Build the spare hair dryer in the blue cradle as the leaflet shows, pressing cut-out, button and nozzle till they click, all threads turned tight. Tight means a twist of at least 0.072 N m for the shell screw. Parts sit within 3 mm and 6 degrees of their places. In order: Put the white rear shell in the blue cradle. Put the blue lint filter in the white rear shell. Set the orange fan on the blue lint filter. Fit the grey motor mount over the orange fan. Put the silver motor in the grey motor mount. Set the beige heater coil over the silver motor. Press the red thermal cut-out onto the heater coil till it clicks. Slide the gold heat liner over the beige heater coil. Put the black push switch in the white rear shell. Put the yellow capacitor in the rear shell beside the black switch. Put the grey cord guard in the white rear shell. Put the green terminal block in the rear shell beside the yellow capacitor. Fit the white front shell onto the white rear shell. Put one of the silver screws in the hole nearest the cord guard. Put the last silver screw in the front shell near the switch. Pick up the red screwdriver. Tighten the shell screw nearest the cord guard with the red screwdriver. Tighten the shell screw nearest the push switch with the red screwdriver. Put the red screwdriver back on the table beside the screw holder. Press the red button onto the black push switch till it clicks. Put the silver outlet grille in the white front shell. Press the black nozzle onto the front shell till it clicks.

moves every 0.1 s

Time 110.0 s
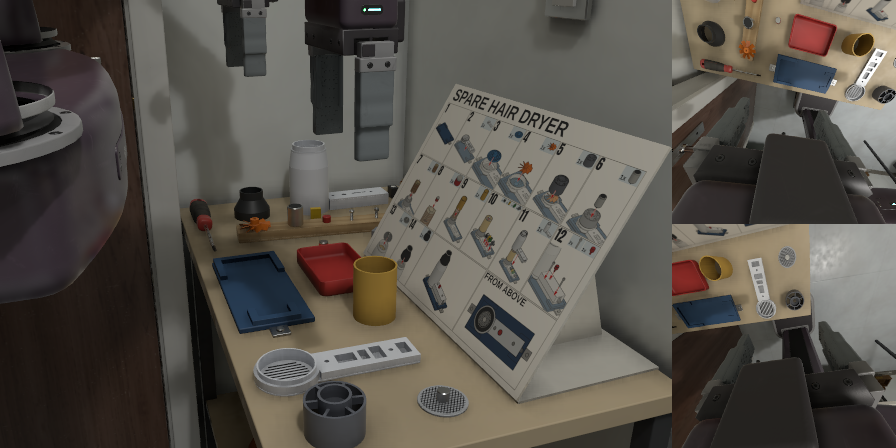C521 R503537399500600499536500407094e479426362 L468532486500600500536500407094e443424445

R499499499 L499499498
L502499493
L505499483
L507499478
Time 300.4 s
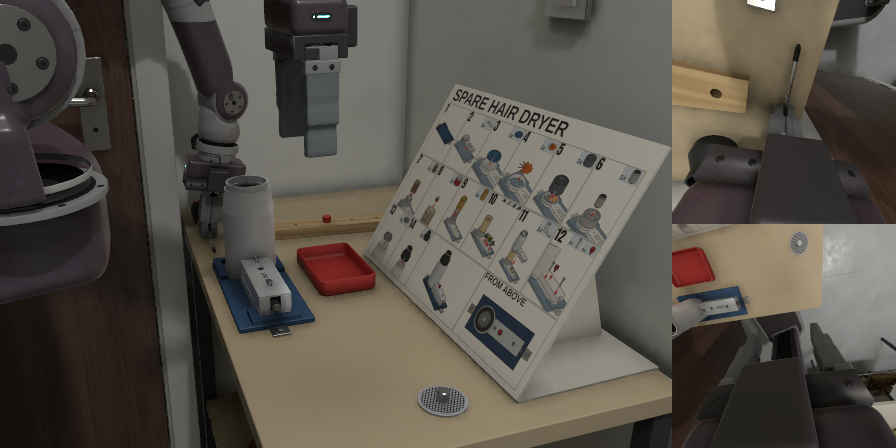C521 R493539406500600500534500406071e448438375 L444606519484599494407483469005e433488498

L500497499
L500494499
L499491499
L499488500
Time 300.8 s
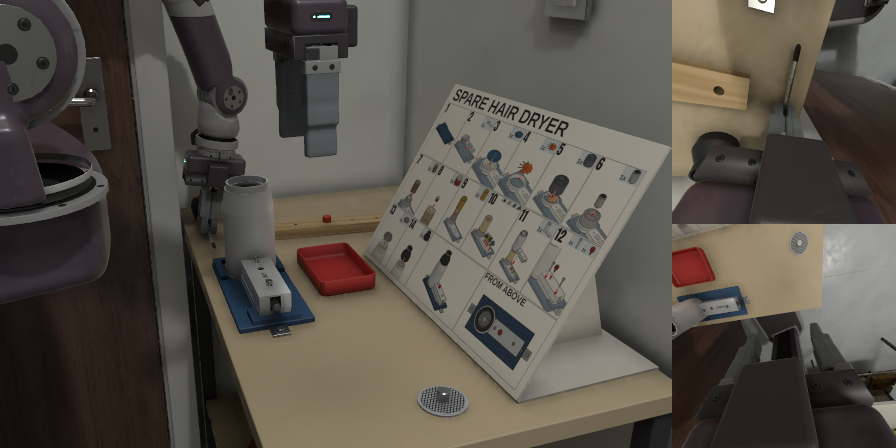C521 R493539406500600500534500406071e448438375 L444604519484599494407483469005e432486498

L499485499
L499483499
L500489499
hold
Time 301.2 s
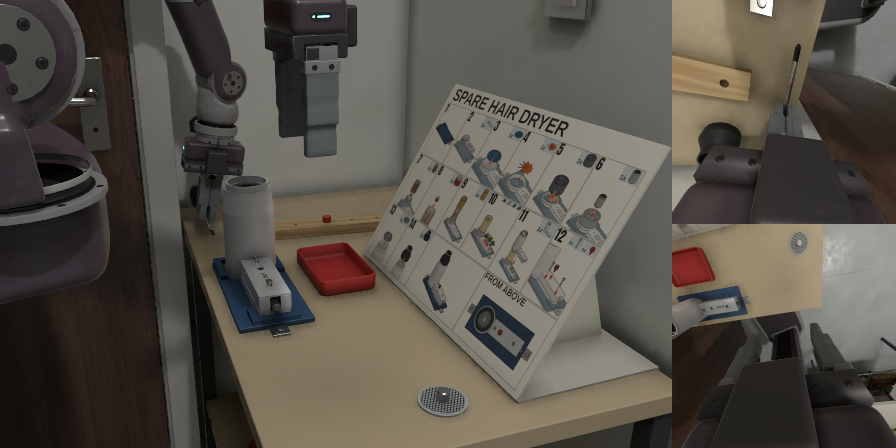C521 R493539406500600500534500406071e448438375 L444599519484599494407483469005e431481496

hold
L499499500
hold
hold
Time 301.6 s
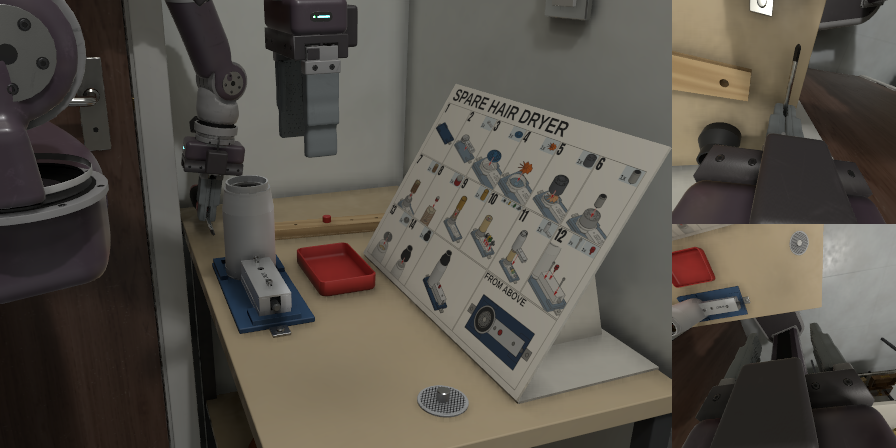C521 R493539406500600500534500406071e448438375 L444599519484599494407483469005e431481496

R499499499500500500476 L500485499
L500470498
L501458494
L503452489
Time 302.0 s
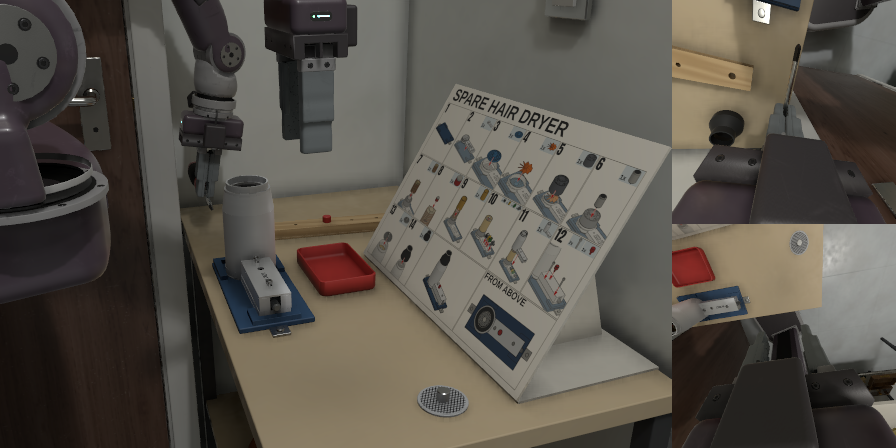C521 R493539406500600500534500406047e448438375 L445585518485599494406484469005e428472493

L506454478
L510460468
R500500499 L512465461
L513470459500497500500
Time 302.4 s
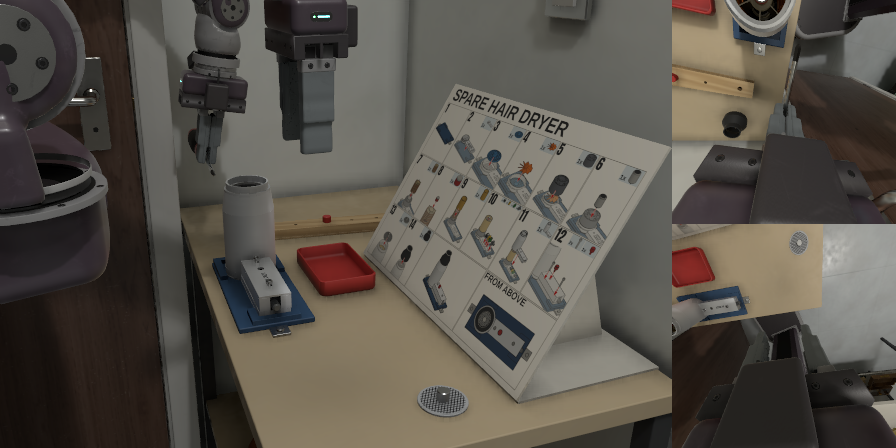C521 R493539406500600500534500406047e448438376 L449570506484599495407483469005e425459480

L511478466502485500500
L507485475503472500500
L505491483502467499500
L505494487501465497500
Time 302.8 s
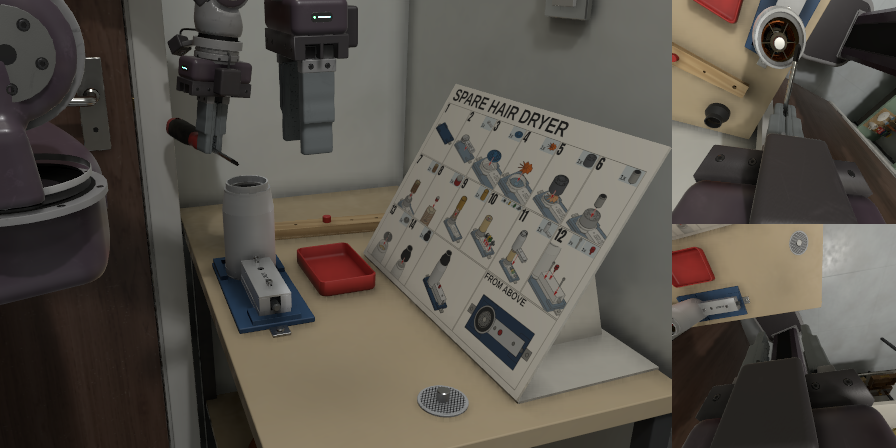C521 R493539406500600500534500406047e449438376 L453563494488599493427486433005e423453472

L505494489500465496500
L504494490499466495500
L505494490498466494500
L505494489496467494500
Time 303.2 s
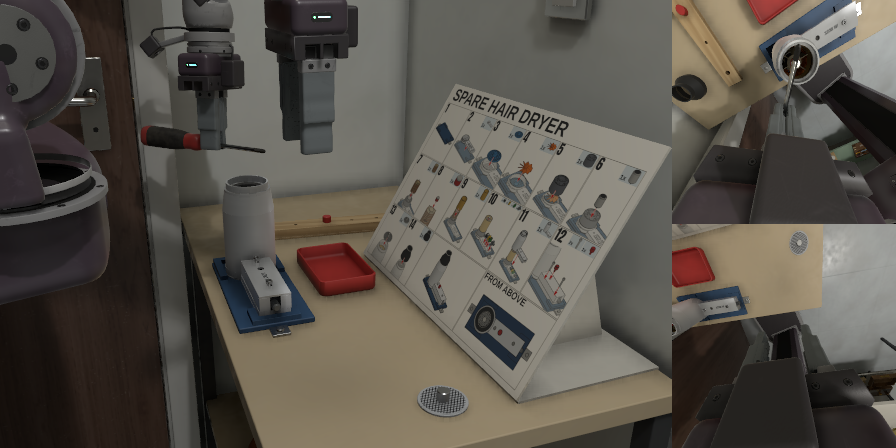C521 R493539406500600500534500406047e449438376 L456560490501599488471489405005e419450470

L505494489494467494500
L505494489493467494500
L505493489492467495500
L505493490491468495500
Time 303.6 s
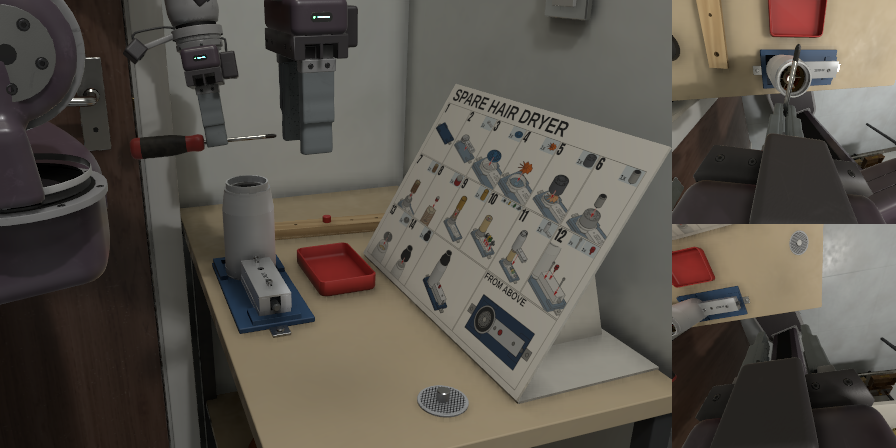C521 R493539406500600500534500406047e449438376 L458558485518597482519478404005e415448469

L504493490489468495500
L504493489488468496500
L505493489487469497500
R498498501501500500500 L505494489485470497500
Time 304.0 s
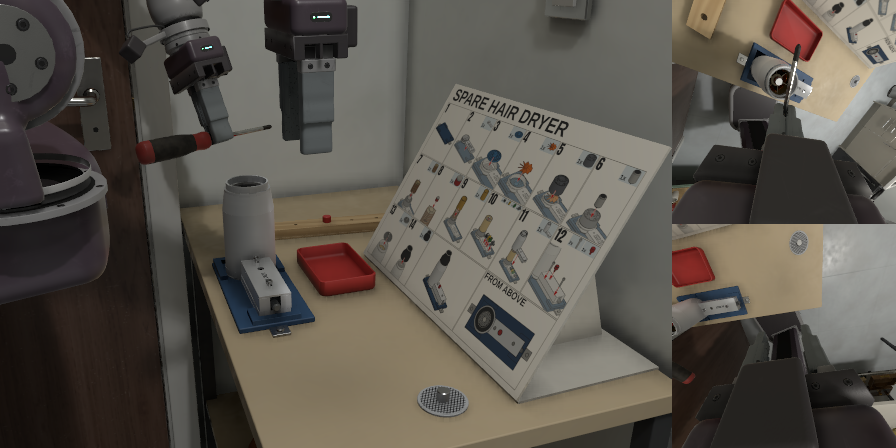C521 R493539406500600500534500406047e449438376 L460556481532592478555463426005e411447467

R492494510508497501500 L505493490484470497500
R485490521515495502500e489493492 L505493490483471498500e496501499
R477485531522493502500 L505492490481472498500e495501500
R472481538528491502500 L505492490480472498500
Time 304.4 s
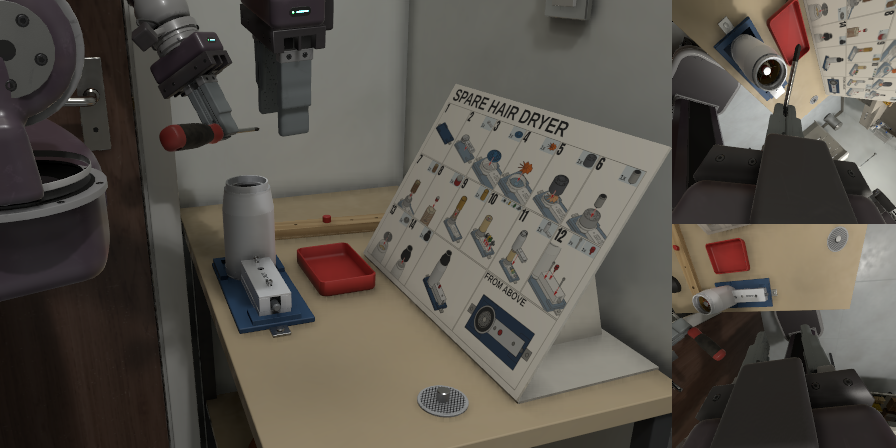C521 R487535414497598520540519411047e443436372 L463553477547584472578446469005e408447467

R470479541531490502500 L504492489479472499500
R471478542531490501500 L504492489478474500500
R473480541531491500500e496495498 L505493490477475500500e498501502
R476484539529493499500e502500502 L505493491477477500500e500502504
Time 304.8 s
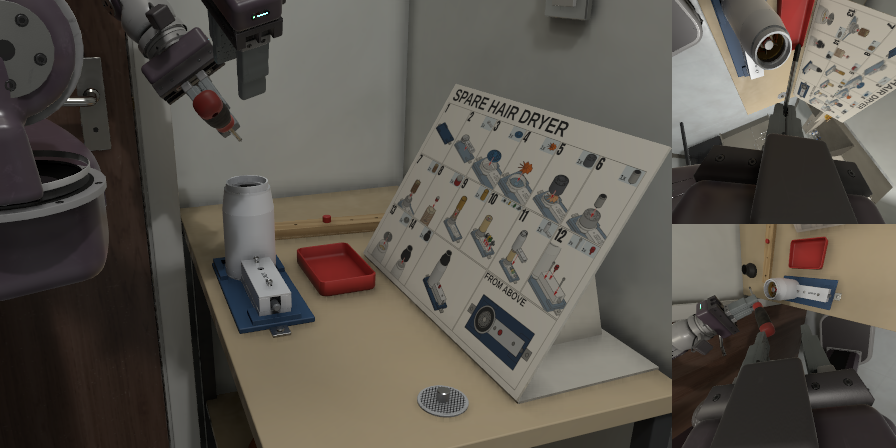C521 R473526434490577564552558438047e438434368 L466549472562572467579445528005e406447467

R484493532523495499500e509504507 L504494493481481500500
R492501522517496499500e516505512 L502496494486486500500
R497502512510498499500 L501497497493493500500
hold
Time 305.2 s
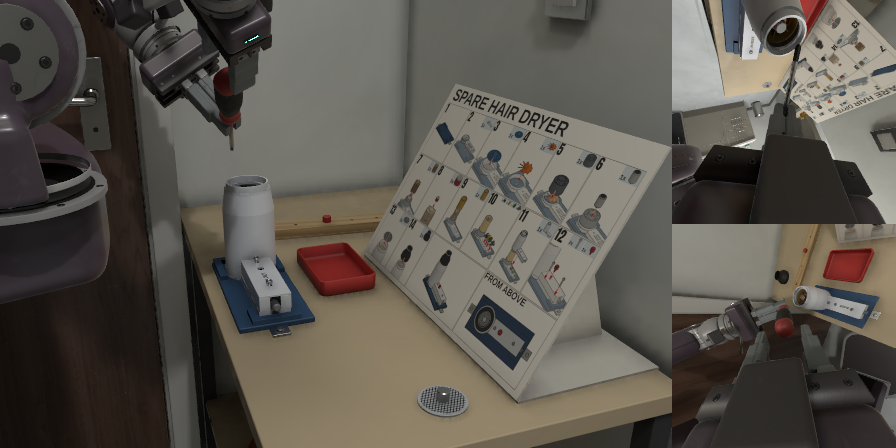C521 R470526443488562577556569453047e443435372 L467548470567566467572452550005e406448467

hold
L499499499500500499500
hold
L500499500
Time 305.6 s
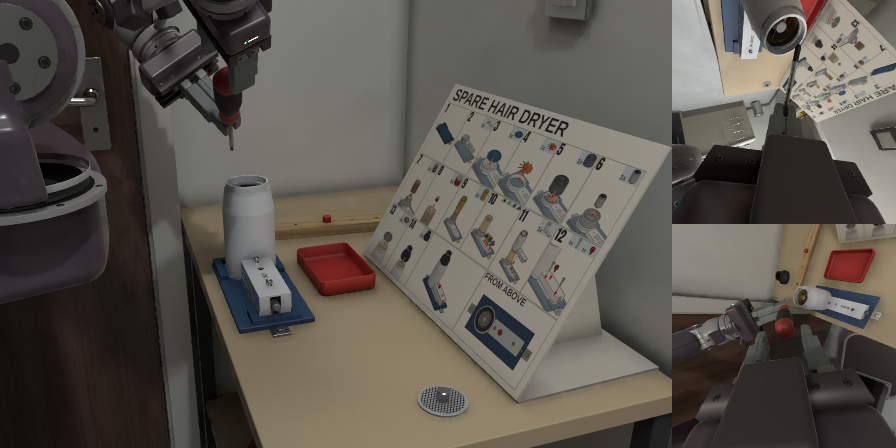C521 R469526443488562577556569453047e443436372 L467548470568566467572451550005e406448468

hold
hold
hold
R498506507501500500500
R496513515
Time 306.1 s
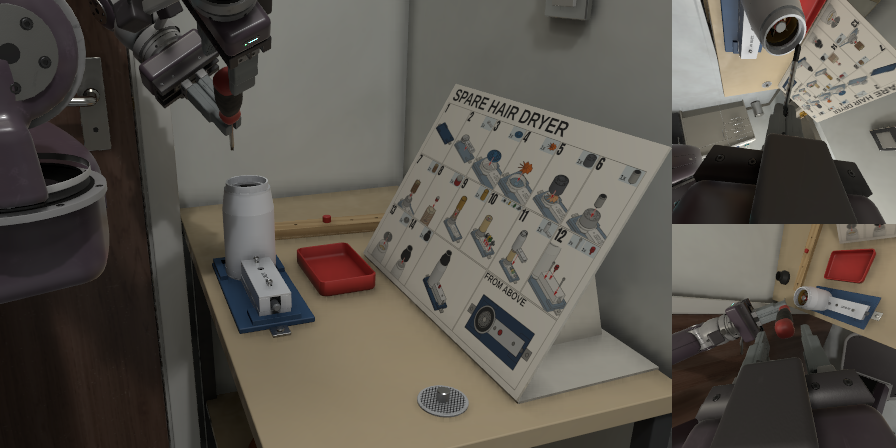C521 R469526443488562578556569454047e444436373 L467548470568566467572451550005e406448468

R495518520
R495521522e522508526
R495519520e520508526
R496515517
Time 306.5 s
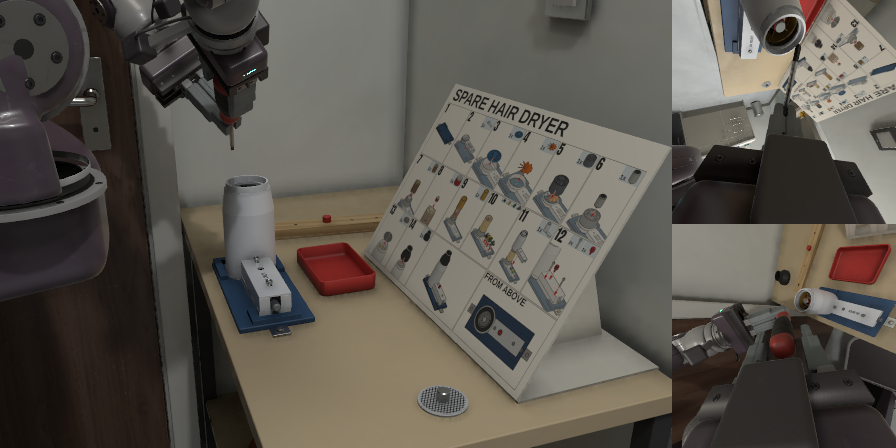C521 R467535453488562578556569454047e452439383 L467548470568566467572451550005e406448468

R497511514
R497508511
R498505506
hold
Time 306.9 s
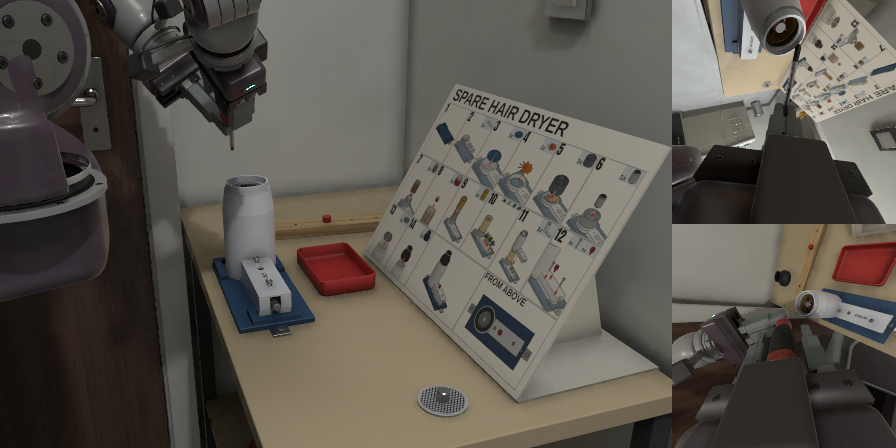C521 R466539458488562578556569454047e455442388 L467548470568566467572451550005e406448468

hold
hold
R500499499500500500460
R500499499500500500460
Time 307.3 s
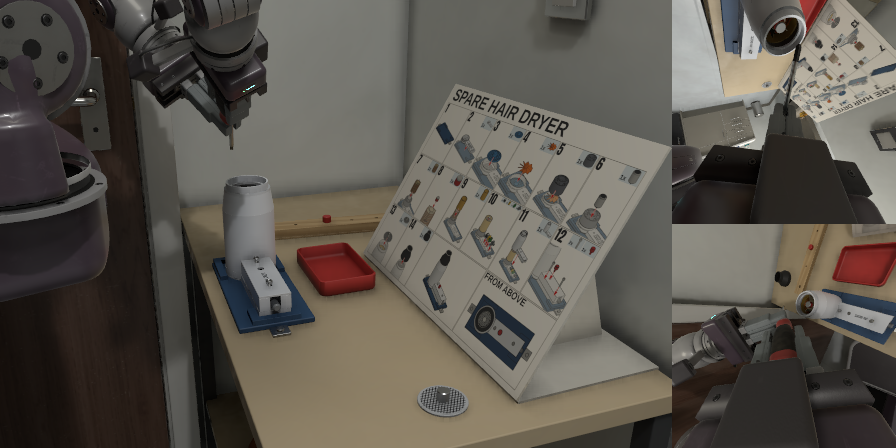C521 R466539458488562578556569454030e455442388 L467548470568566467572451550005e406448468

R499500499500500500469
hold
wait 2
L500499499500500500538
hold
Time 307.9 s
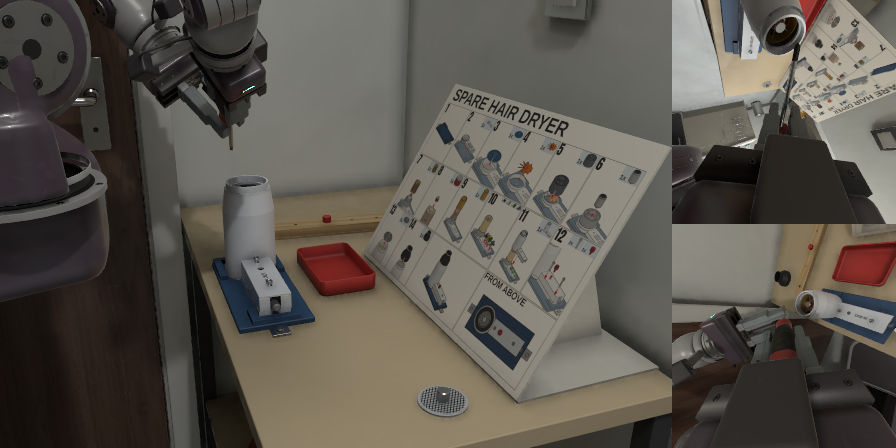C521 R466539458488562578556569454030e455442388 L467548470568566467572451550032e406448468

hold
hold
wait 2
L497495499
L493488497
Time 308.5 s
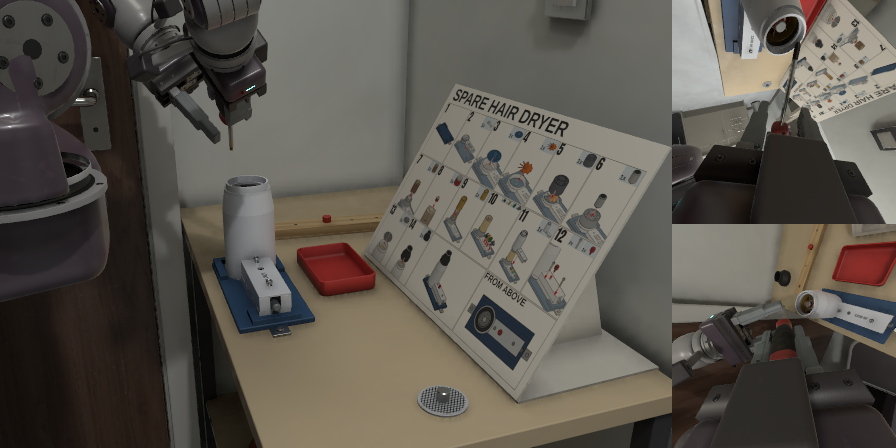C521 R466539458488562578556569454030e455442388 L466547470568566467572451550043e406447467

L489481496
L486475495
L486475494
L489480495
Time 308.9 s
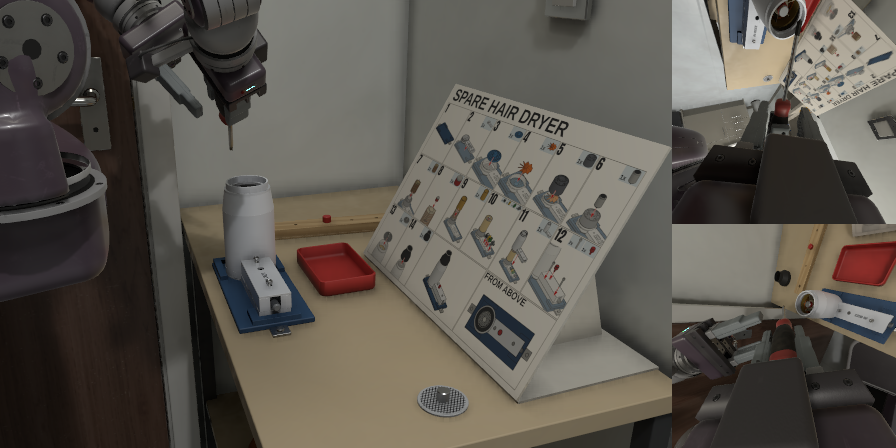C521 R466539458488562578556569454030e455442388 L461538468568566467571451550043e397441460

R500499499 L493487497
hold
hold
hold
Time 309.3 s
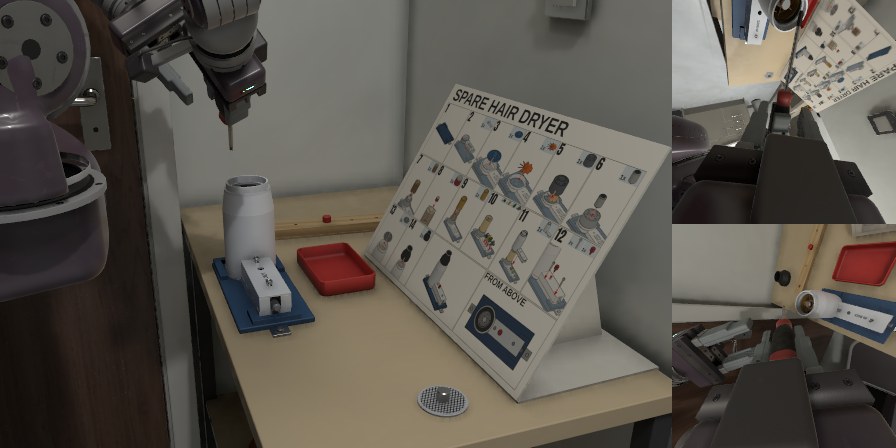C521 R466539458488562578556569454030e455442388 L459535468568566467572451550043e395440457

hold
hold
hold
hold
L490496504503501504500
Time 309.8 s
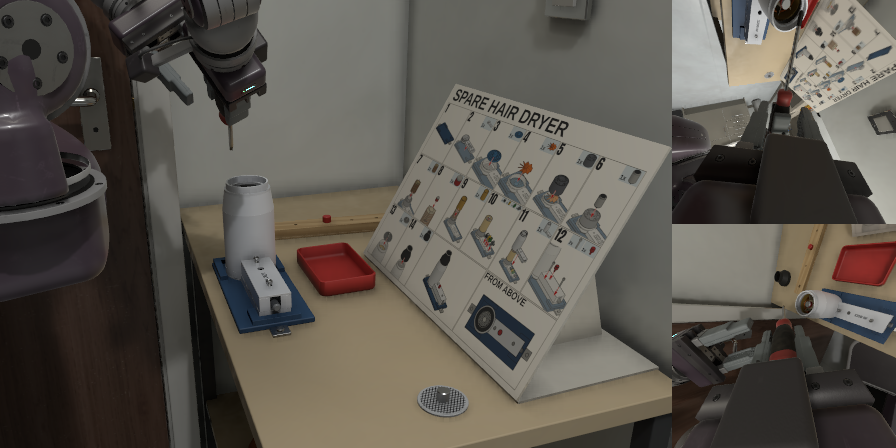C521 R466539458488562578556569454030e455442388 L459535468567566467572452549043e395440457

R500499499500499499500e500500499 L478494511508503509500e490487490
R502499496499494493500 L468504517512505513500
R504499494496489486500 L461517520514506517500
R505500492494484481500 L459525522515507518500
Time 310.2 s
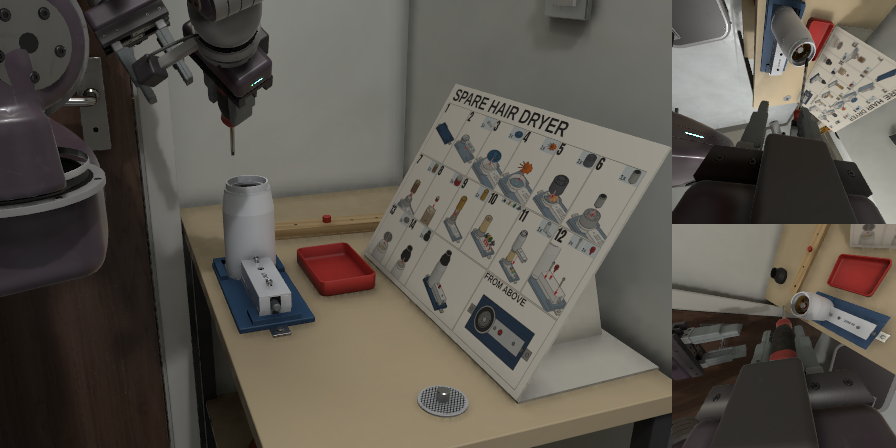C521 R467539457488565575567561458030e454441387 L446537474552581474583459538043e391436454

R507499490493480477500 L459528522514508519500
R507500489492478476500 L459529522514508519500
R507501490492476477500 L459529522514508519500
R507501491492475478500 L459528521513508520500
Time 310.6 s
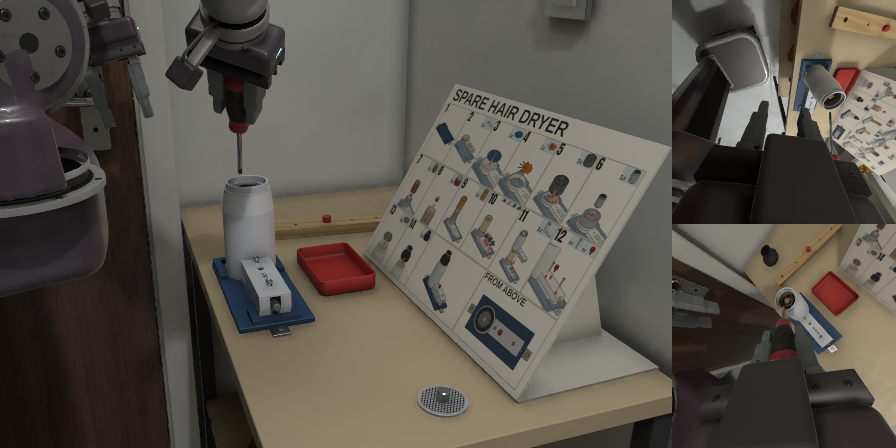C521 R471540452489578561596525485030e452439385 L426551485522597489596480519043e394436459

R508501491492474479500e502493504 L461526521512508520500e508501510
R507502492492473480500 L468521517510506516500
R507504492491473481500 L478515513507505512500
R507504492491472482500 L488507506504503507500
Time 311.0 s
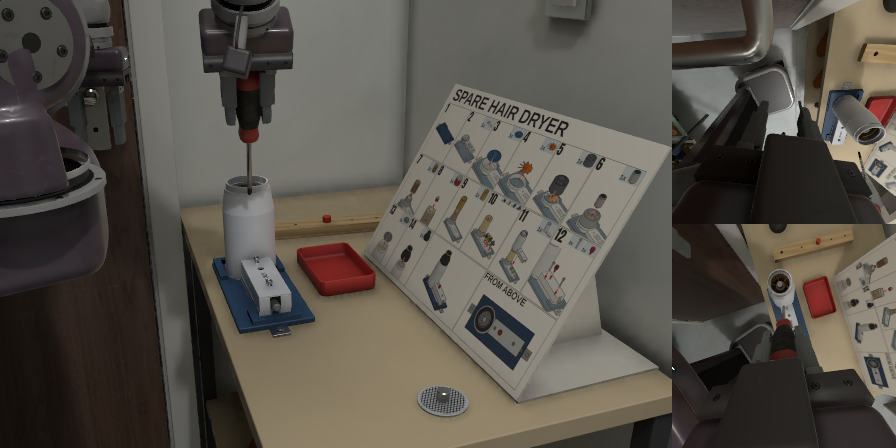C521 R474541449491587548598499519030e453436387 L415559491502600498600498509043e398439465

R506504492491471484500
R506505492491471485500
R506507493491471486500 L499500499
R506508494490470488500 L499500500
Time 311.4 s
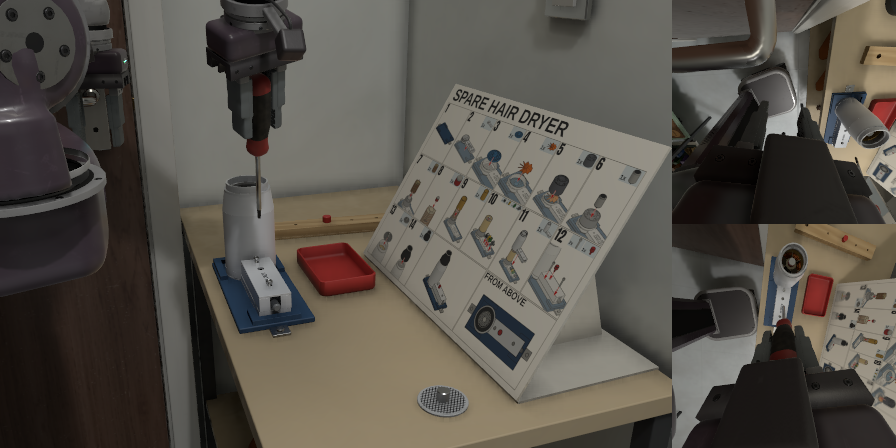C521 R477544445494595530573483566030e455436390 L414559491500600500600500509043e398439466

R505509496490469489500
R504513498490469491500
R502516501490468492500
R500518506490468493500
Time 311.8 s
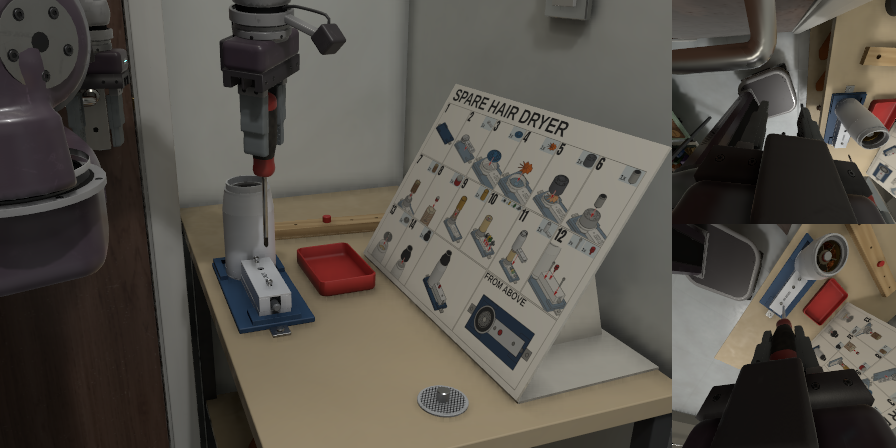C521 R479550446497599512531489594030e458439399 L414559491500600500600500509043e398439466

R499520510490470495500
R498517510492475497500
R498512508494482498500
R498506504497490499500
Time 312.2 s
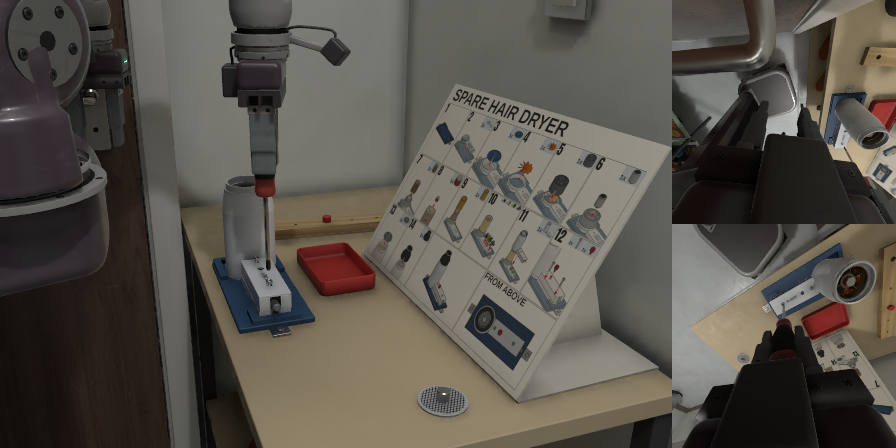C521 R478557450499600499497501600030e460446410 L414560492500600500600500509043e398439466

hold
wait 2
R500499499
hold
hold
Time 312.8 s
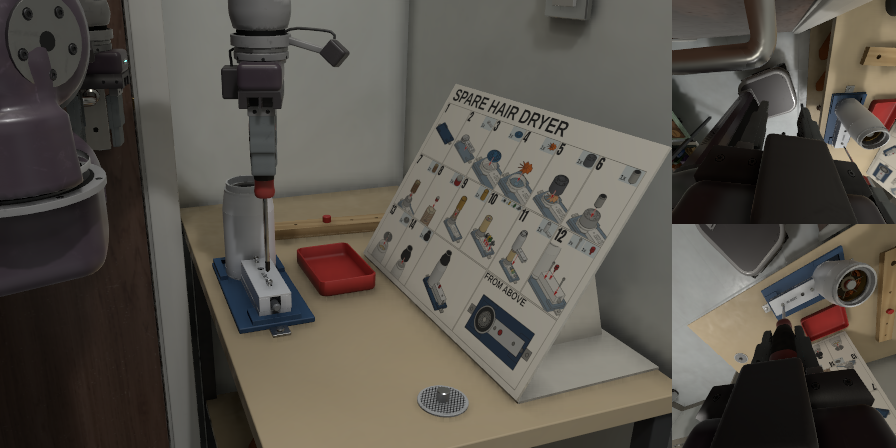C521 R478558450499600500496500600030e460446411 L414560492500600500600500509043e398439466

R501502497501518499500
R501505496501532499500
R500507496500523500500
R500507498500508500500
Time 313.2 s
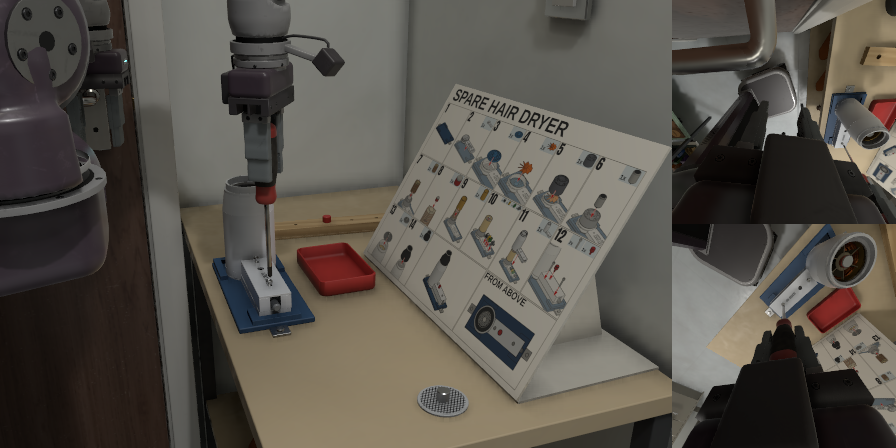C521 R478560449500600500526500596030e460447412 L414559492500600500600500509043e398439466

R500504499
hold
hold
R500501499
R500502499
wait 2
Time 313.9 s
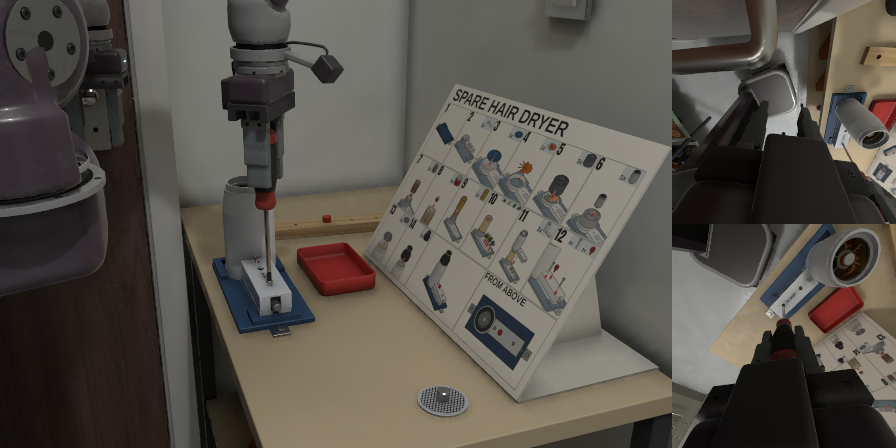C521 R478561449500600500528500596030e461448412 L413559491500600500600500509043e398439466

hold
R500502499500523500500
R500501499500546500500
R500501499500554499500
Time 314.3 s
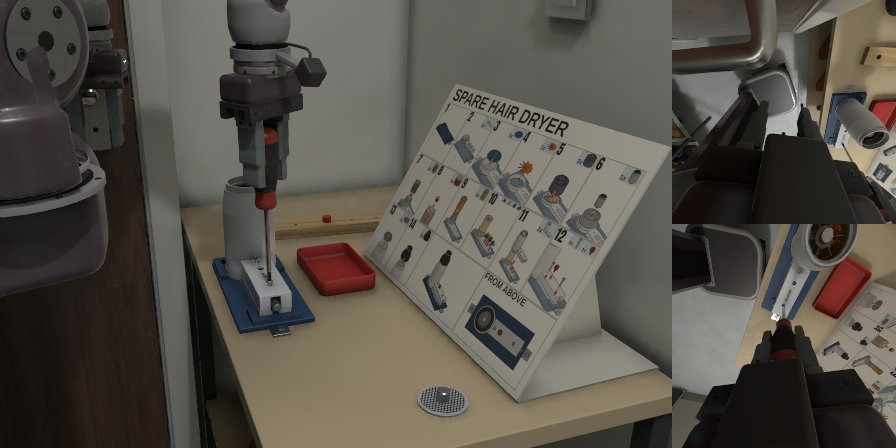C521 R478561449500600500566500575030e461448412 L413560492500600500600500509043e398439466

R500501499500555499500
R500501499500555500500
R500501499500555500500
R500501498500555499500
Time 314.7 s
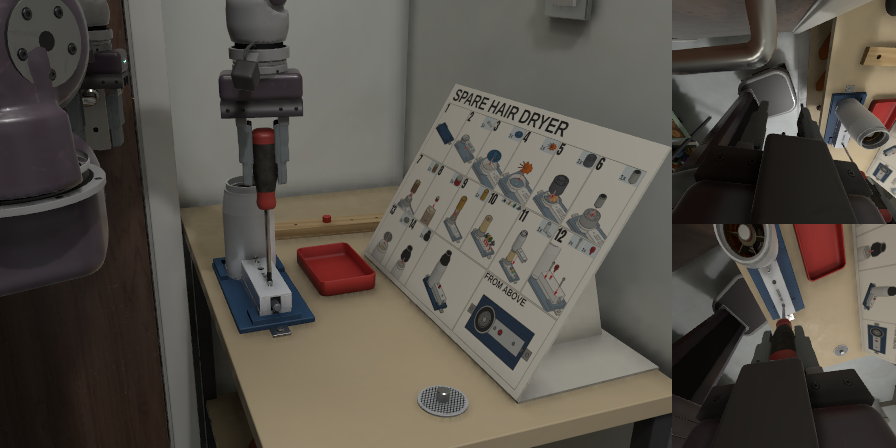C521 R478561449501600500600499502030e460448412 L413559492500600500600500509043e398439466

R499501498500555499500
R499501499500555500500
R500501499500555500500
R500501499500555500500
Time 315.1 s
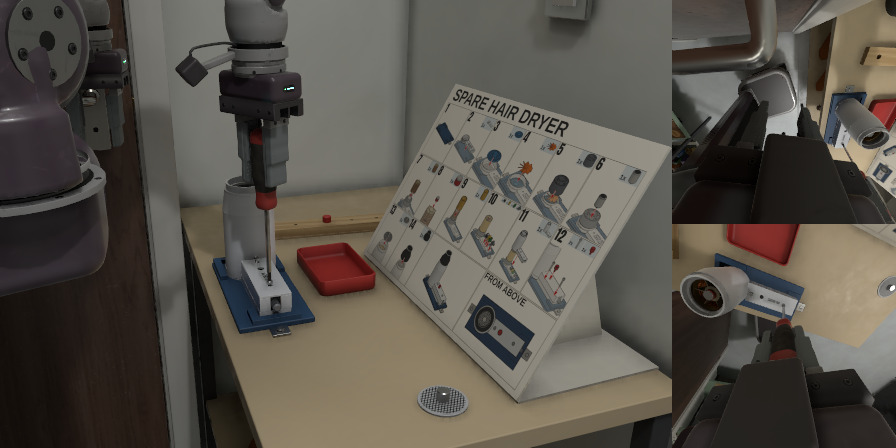C521 R478561449501600499568499427030e460448413 L413559492500600500600500509043e398439466

R500501499500555500500
R499501499500555500500
R499501499500555500500
R500501499500555500500
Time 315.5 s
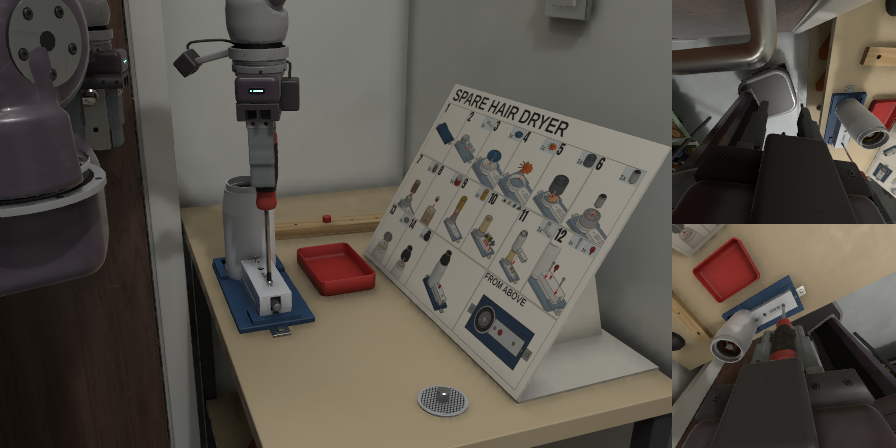C521 R478561450500600499492499400030e460448413 L414559492500600500600500509043e398439466

R500501499500555500500
R500501499500555500500
R500501499500555500500
R500501499500555500500
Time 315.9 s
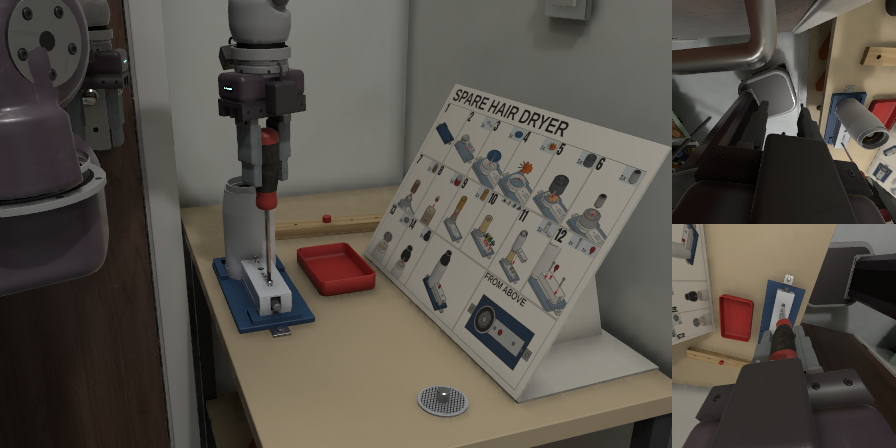C521 R478561450499600498421499439030e461449413 L414559492500600500600500509043e398439466

R500501499500555500500
R500501499501555500500
R500501498501551500500
R500501499500532500500
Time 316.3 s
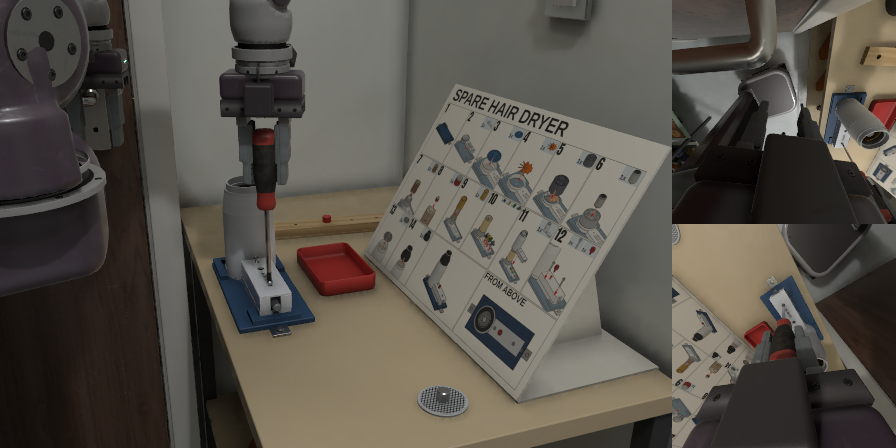C521 R478561450499600499401499510030e461449412 L414559491500600500600500509043e398439466

R500501499500512500500
hold
hold
R500497499500498500500
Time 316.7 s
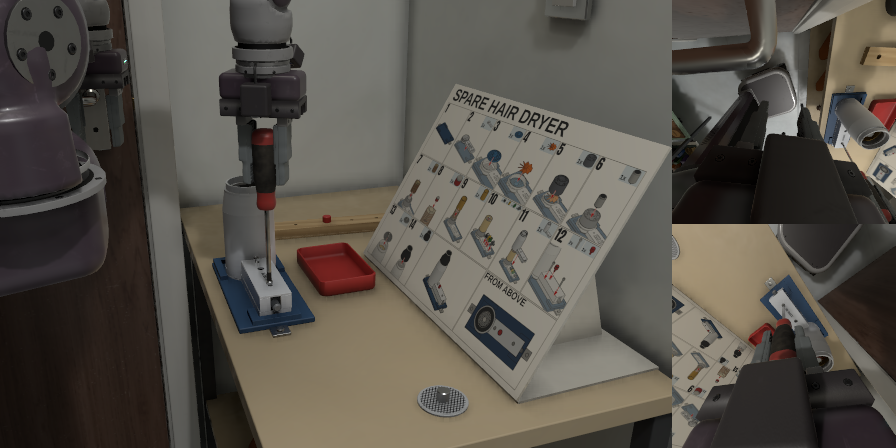C521 R478561450499600499401499515030e461449412 L413560492500600500600500509043e398439466

R499494499500492500500
R499495499500473500500
R499498499500453500500
R499499499500444500500
